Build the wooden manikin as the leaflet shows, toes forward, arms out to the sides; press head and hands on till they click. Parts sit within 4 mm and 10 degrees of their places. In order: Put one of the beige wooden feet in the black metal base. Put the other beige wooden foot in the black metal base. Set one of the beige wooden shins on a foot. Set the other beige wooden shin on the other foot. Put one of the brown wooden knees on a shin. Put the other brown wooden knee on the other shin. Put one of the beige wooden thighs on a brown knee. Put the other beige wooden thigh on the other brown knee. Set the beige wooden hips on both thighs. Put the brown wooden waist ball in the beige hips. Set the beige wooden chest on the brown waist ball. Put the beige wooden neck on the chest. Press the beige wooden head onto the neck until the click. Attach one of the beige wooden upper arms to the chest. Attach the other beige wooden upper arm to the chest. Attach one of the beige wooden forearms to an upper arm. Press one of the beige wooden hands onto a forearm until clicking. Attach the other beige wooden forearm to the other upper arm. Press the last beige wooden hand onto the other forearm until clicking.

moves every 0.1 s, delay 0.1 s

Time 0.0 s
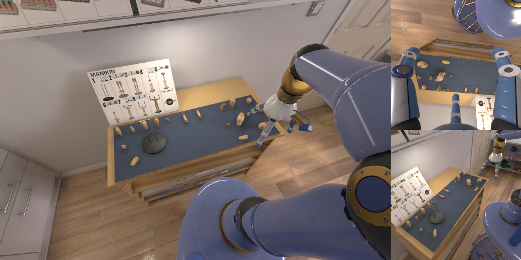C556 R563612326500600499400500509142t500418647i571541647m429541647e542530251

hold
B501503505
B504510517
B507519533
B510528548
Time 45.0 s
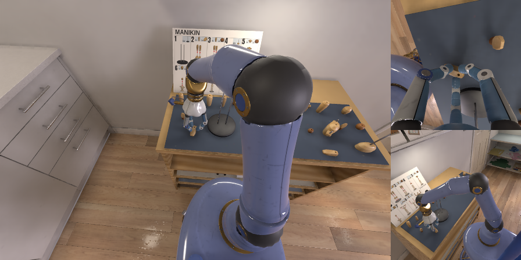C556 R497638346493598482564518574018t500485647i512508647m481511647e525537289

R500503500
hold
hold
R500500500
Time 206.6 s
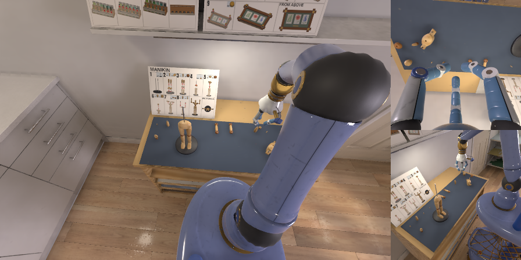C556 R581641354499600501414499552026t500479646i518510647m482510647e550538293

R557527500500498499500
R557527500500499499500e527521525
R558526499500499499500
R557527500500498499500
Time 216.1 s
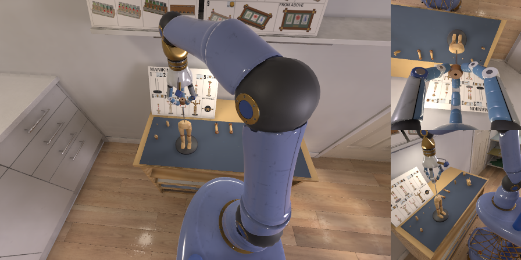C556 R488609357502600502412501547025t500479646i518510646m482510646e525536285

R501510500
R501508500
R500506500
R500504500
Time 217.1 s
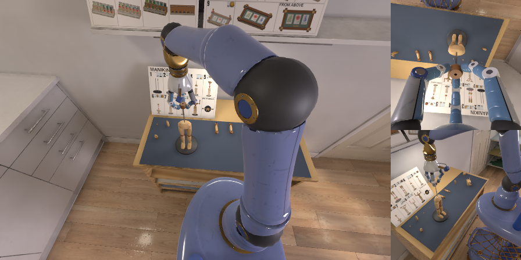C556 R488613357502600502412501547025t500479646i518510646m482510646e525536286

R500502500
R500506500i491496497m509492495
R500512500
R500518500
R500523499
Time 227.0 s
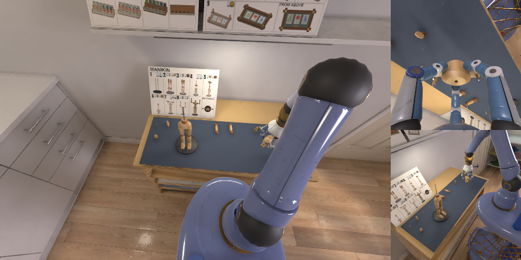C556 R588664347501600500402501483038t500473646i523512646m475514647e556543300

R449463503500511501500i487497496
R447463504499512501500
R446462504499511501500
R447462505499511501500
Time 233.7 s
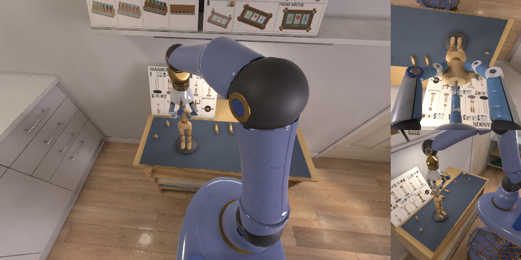C556 R488626356500600501412500548042t500472646i523514646m472516647e523537287

Rt500497500i503502500m498501500
Rt500493500i508505500m495503499
Ri507504500m496502499
Rt500494501m497502500
Ri503501500
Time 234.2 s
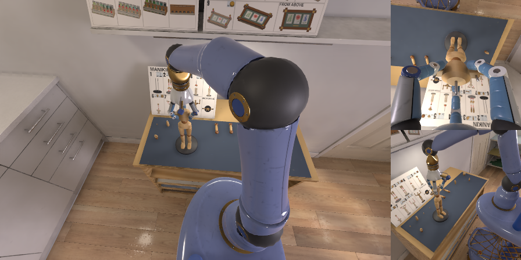C556 R488626356500600501412500548056t500465646i531518646m468518646e523537287

R500498500
R500495500
R500488500
R500479500
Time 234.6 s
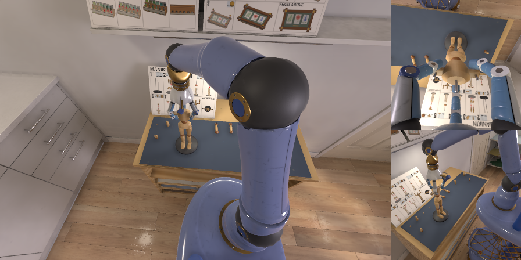C556 R488625356500600501412500548058t500463647i532518646m468519647e523536286

R503472500500499500500
R506469501500498500500
R513472504500497500500
R521479506500496499500
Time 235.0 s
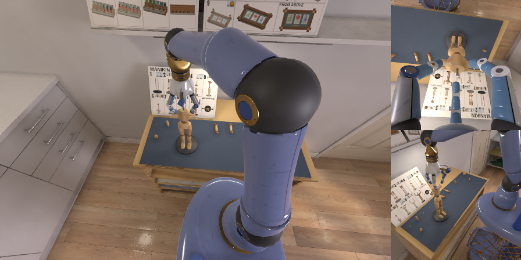C556 R489613356500600501411499546058t500463647i532518646m468519647e526535284

R530492508500494499500
R539507510499492500500
R546520512499491500500
R551528514500490500500
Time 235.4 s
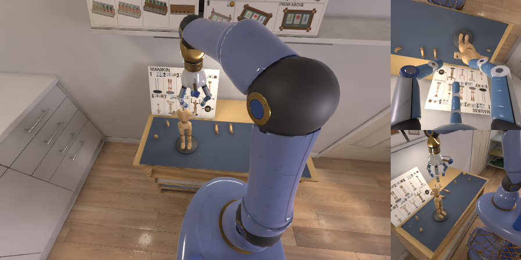C556 R504612360500600501407500537058t500463647i532518646m468519647e530535284

R553532515500489499500
R554533515500489499500
R554534514500489499500
R554534514500489500500
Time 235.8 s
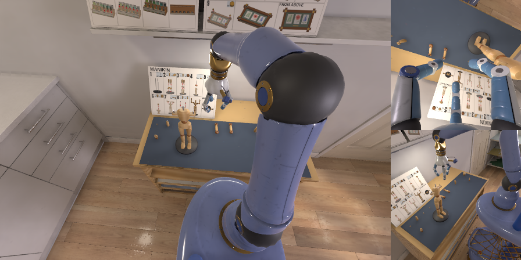C556 R526626366500600500402500522058t500463647i532518646m468519647e535537291

R554534514500490500500
R553533515501490499500
R553533515501489499500
R554533514501489499500
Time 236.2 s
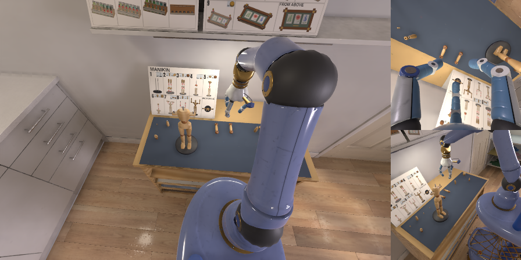C556 R549640372500600499400500506058t500463647i532518646m468519647e542542301

R554534514500489500500
R553534515500489500500e523523527
R553533515501489499500
R553533515501489499500
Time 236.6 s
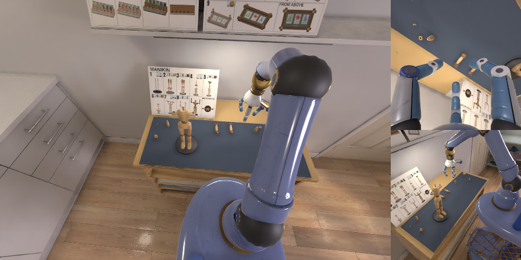C556 R572655378499600498401499489058t500463647i532518646m468519647e553552313

R551534514501490499500
R545536513501491500500
R537536511501493500500
R529535509501495499500
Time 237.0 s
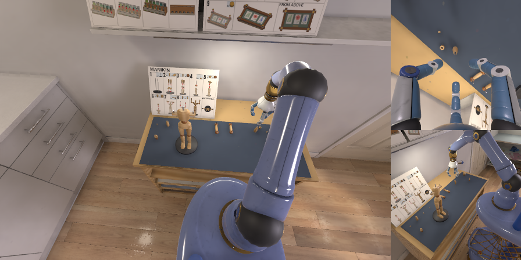C556 R593670383499600498403499475058t500463647i532518646m468519647e566567322

R520531506501496499500
R511526504
R504519502501499499500
R501513501
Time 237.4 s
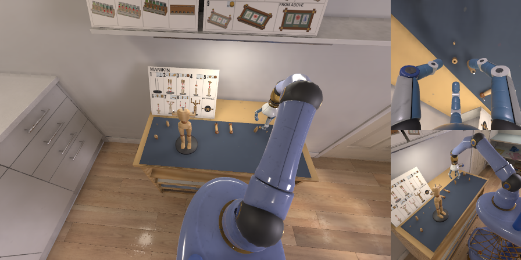C556 R600683385500600498405499470058t500463647i532518646m468519647e571576325

R500507500
hold
R499500500
hold
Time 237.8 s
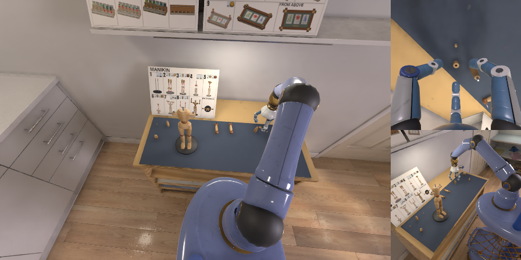C556 R601685385500600499405500470058t500463647i532518646m468519647e571577326

hold
hold
R500501500t500506500i496498500m505497500
R500504500t500511500i491495500m510494500
R500509500t500512500i490494500m511494500
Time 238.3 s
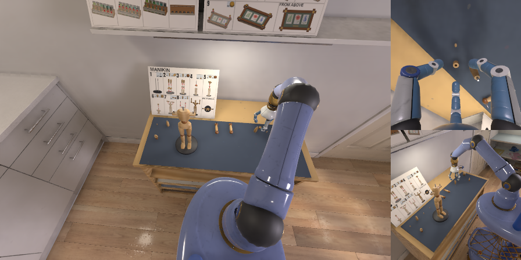C556 R600686386501600499405500470050t500468647i529517646m471517647e571577326

R500514500t500505500i491495500m505497500
R499515500t500505500i496498500m505497500
R499513500t500502499i499500499m502499499
R500508500t500506498i496498498m507496497
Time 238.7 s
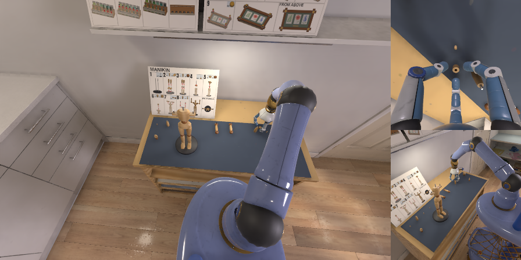C556 R600692386500600499405500470033t500476647i521513646m478513647e571581327

R500504500t500501500i499499500m502499500
R500501500t500503500i497498500m504498499
Rt500505498i493496497m507496497
Rt500499501i500500501m498501501
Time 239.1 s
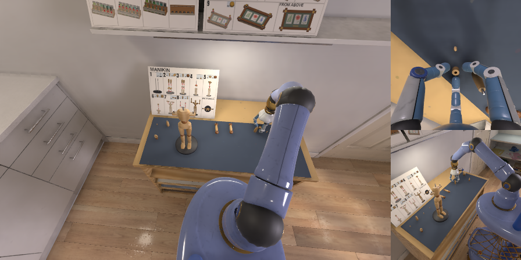C556 R600693386501600499405500470025t500480646i518511645m483510645e572581328

Rt500497501
Rt500499501i502501502m498501502
Rt500503501i497498501m503498501
hold
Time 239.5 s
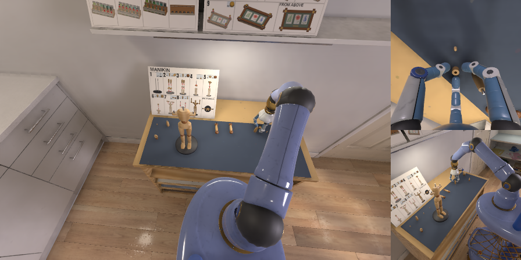C556 R600693386501600499405500470025t500480646i518511646m482510646e572581328

R501500500t500504500i496498500m504498500
R501500499t500505500i495497500m505497500
Rt500505500i495497500m505497500
Rt500505500m505497500
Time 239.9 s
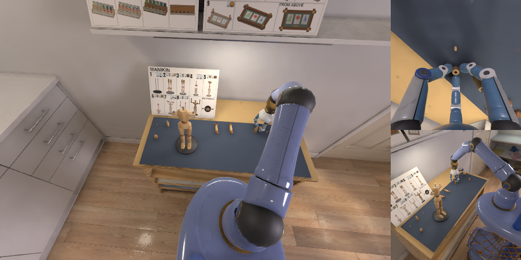C556 R600693386500600499405500470015t500486647i513507647m486508647e572581327

Rt500505500i495497500m506497499
Rt500501499i498499499m503498498
Rt500504498i494497497m507496496
Rt500505497i492495495m509495495
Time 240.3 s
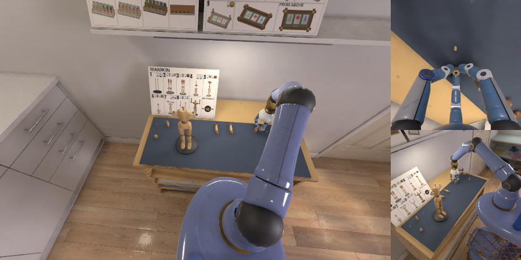C556 R600693385500600499405500470011t500487647i511507647m487507647e572581327

hold
Ri493496496
hold
Rm508495496
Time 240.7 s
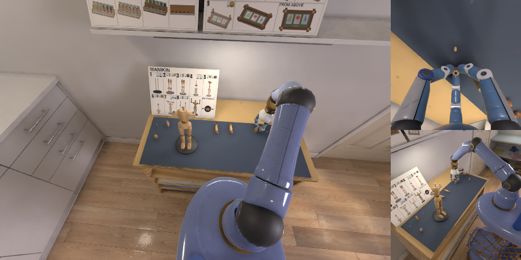C556 R600693385501600499405500470010t500487647i511506647m487507647e572581327

R500498500
R500496500
R500492500
R500488500
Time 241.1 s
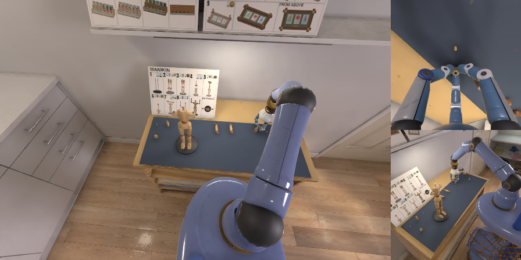C556 R600690385501600499405500470010t500487647i511506646m487507647e571580327

R499479500
R498471500
R493465498
R486462496e486474490
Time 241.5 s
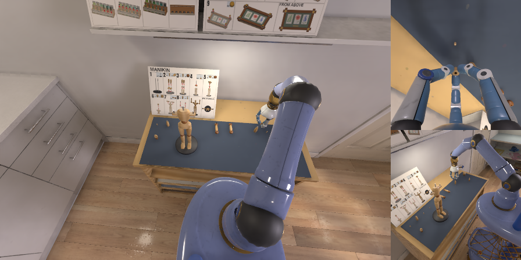C556 R598678385501600499405500470010t500487647i511506646m487507647e569573324

R476460494e480470487
R467459492e477467484
R459461489e475467482
R451465487e473468480
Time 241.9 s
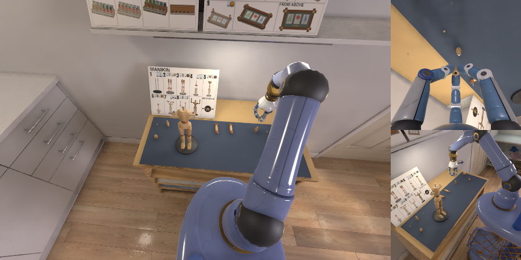C556 R586663382501600500405501470010t500487647i511506646m487507647e560558317

R446467486499500501500e471471478
R445468486
R444468486
R443468486
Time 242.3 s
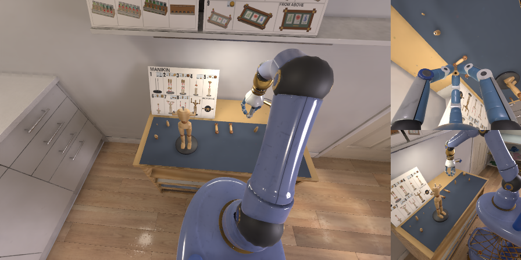C556 R563649376500600500405500470010t500487647i511506646m487507647e548546306

R443469485
R444469485
R444468486
R444468486
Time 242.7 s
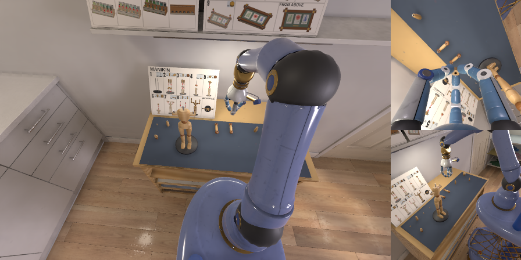C556 R539635370501600500405500470010t500487647i511506646m487507647e539539296

R443469486t500506497m507495497
R443469486
R444469486
R444469486
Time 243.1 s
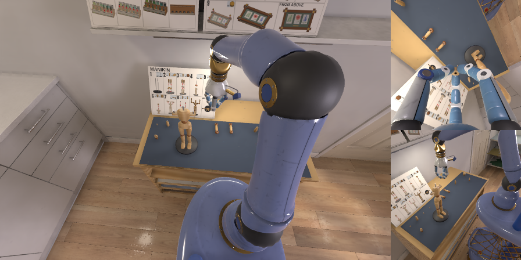C556 R515622364501600500405500470010t500488646i511506646m487507647e533536288

R447470487
R451472488
R459477489
R468482492
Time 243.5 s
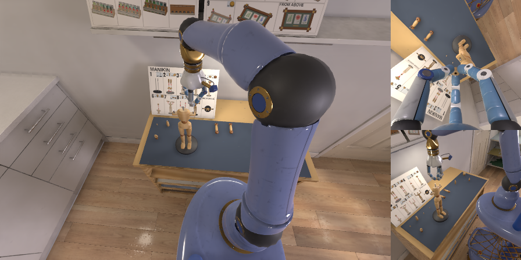C556 R493609359501600500405500470010t500488646i511506646m487507648e529536287

R478488495
R487493497
R494497498
R498499499
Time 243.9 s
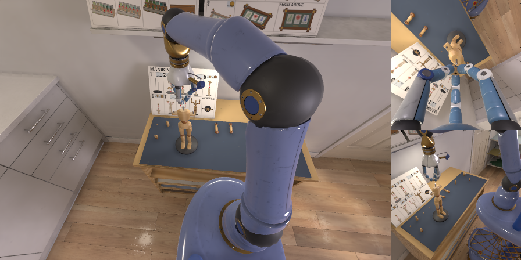C556 R487606357500600499405500470010t500488646i511506646m487507648e527536287

hold
Ri494498497m508495495
hold
hold
hold
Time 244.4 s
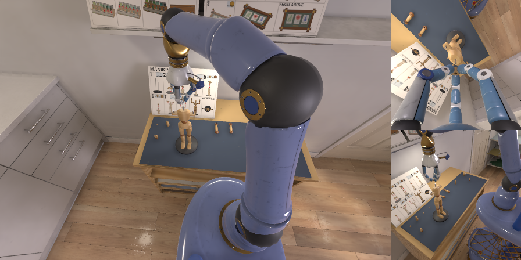C556 R487606357500600499405500470010t500488646i510506646m487507647e527536287

R500502500
R501504499501500501500
R501508499502500501500
R501510499503500502500
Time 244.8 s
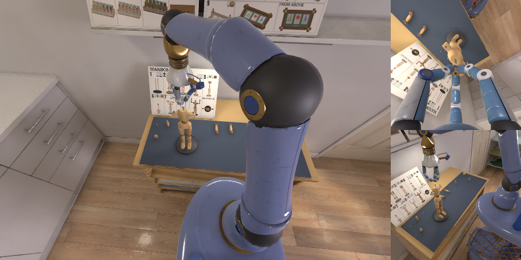C556 R488608357499600500405499470010t500488646i510506646m487507647e527536286

R501511499
R501509499
R500507500
R500506500
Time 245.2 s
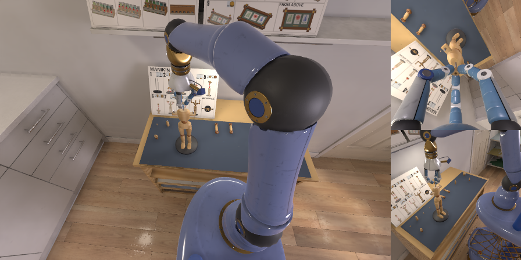C556 R488612357498600502405499470010t500488646i510506646m487507647e528535285

R500505500
R500503500
hold
hold
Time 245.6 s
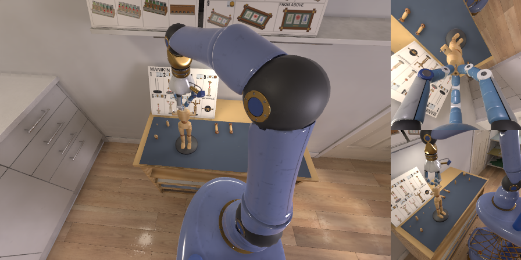C556 R488614357498600502405499470010t500488646i510506646m487507647e528535286

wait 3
R500501500
R500503500
R500505500i495496497m508495496
R500506500
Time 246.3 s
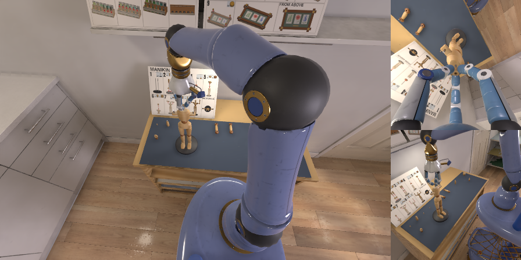C556 R488615357498600502405499470010t500488646i510506646m487507647e528536286

R500507500
R500507500
R500505500
R500503500
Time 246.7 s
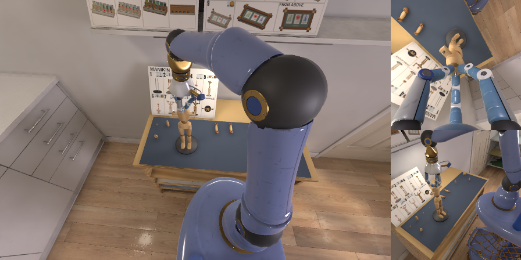C556 R488618357498600502405499470010t500488646i511506646m487507647e527536286

R501502500
hold
hold
Ri494498497
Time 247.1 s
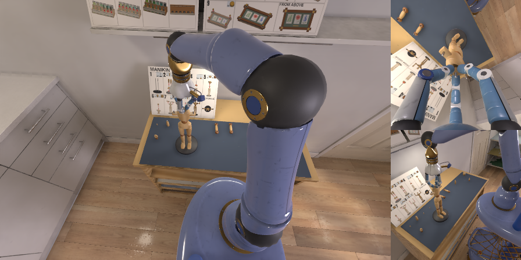C556 R488619357498600502405499470010t500488646i511506646m487507647e527536287

Rt500504498i495498498m506496497
Rt500501499i498499499m502499499
Rt500499500i501500500m499500500
Rt500499500m499501500
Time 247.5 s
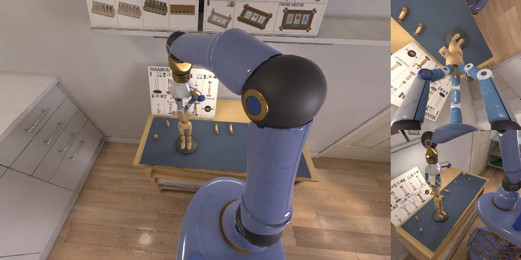C556 R488618357498600502405499470012t500487646i511506647m486508647e527536286

Rt500498500i502501500m498501500
Rt500497500i502501500m498501500
Rt500494500i506503500m495503500
Rt500492500i507504500m495503500
Ri506504500
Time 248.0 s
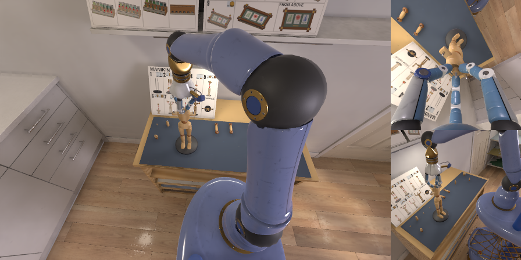C556 R488619357498600502405499470023t500481646i516509646m482510647e527536287

hold
hold
hold
R500499500
R500496500
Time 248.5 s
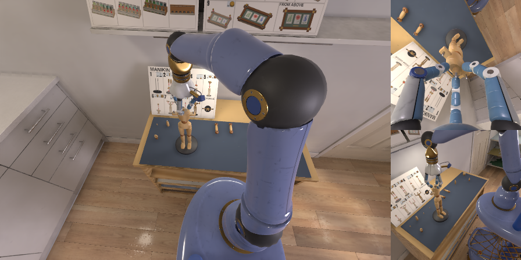C556 R488618357498600502405499470030t500477646i520511647m480511647e527536286

R500492500
R501485500
R502479500
R508478500
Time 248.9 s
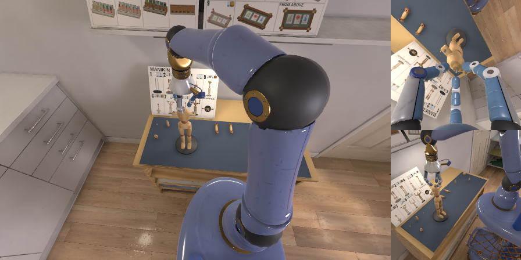C556 R488613357498600502405499470030t500477646i520511647m480511647e528535285

R516481502500501500500
R526488504500502500500
R534495505
R544508506499502500500
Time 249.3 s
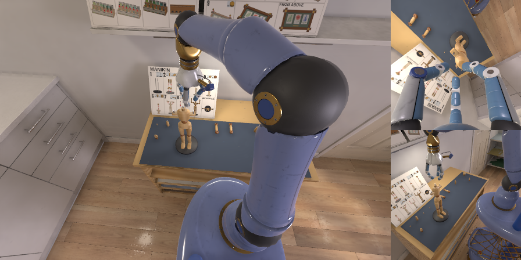C556 R501607359497600503404498472030t500477646i520511647m480511647e531534282

R551519506499503499500
R555526507500503499500
R556528507500503499500
R557529507
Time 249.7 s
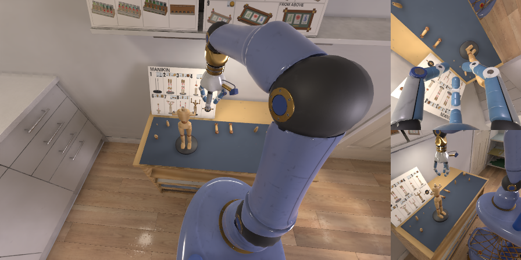C556 R521617361498600502403498476030t500477646i520511647m480511647e536534283

R556529507499502499500
R556528507500503499500
R557529507500503499500
R557529507500503499500e510508519
